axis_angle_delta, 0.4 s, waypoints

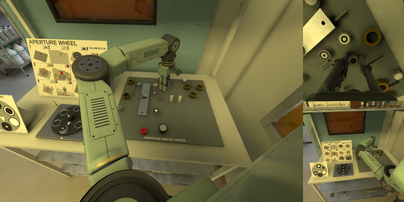R 679 -377 832, 0 0 -100, 35 -94 0, 28. Base. Camera 226 -38 1310, 59 -32 -74, -48 -88 0

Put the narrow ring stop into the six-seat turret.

position: 0.1 4.2 4.3; gripper: 1.9
base: 0.0 0.0 0.0
